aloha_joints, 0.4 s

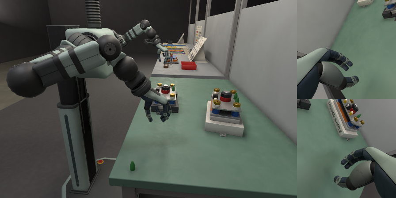R joints 146 102 52 125 73 4 -83, 392 -379 958, 1 1 -100, 95 31 1, 28, tips 13 19 104, 20 60 105, 5 60 105, -8 34 55. L joints 138 101 73 125 83 -6 -81, 373 391 1017, 1 0 -100, -94 33 -1, 24, tips 13 -21 104, 20 -57 106, 5 -58 105, -8 -34 55. Torso joints 723. Base. Camera 429 -935 1248, -11 92 -37, 99 12 1
[2.414, 1.754, 1.282, 2.175, 1.447, -0.107, -1.422, 0.30, 0.013, -0.021, 0.104, 0.020, -0.057, 0.106, 0.005, -0.058, 0.105, -0.008, -0.034, 0.055, 2.547, 1.789, 0.911, 2.176, 1.270, 0.061, -1.445, 0.35, 0.013, 0.019, 0.104, 0.020, 0.060, 0.105, 0.005, 0.060, 0.105, -0.008, 0.034, 0.055, 0.723, 0.000, 0.000, 0.000]

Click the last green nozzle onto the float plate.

[2.413, 1.754, 1.281, 2.175, 1.445, -0.105, -1.422, 0.30, 0.013, -0.021, 0.104, 0.020, -0.057, 0.106, 0.005, -0.058, 0.105, -0.008, -0.034, 0.055, 2.180, 1.904, 1.275, 1.869, 1.312, -0.189, -1.998, 0.35, 0.013, 0.019, 0.104, 0.020, 0.060, 0.105, 0.005, 0.059, 0.105, -0.008, 0.033, 0.055, 0.724, 0.000, 0.000, 0.000]
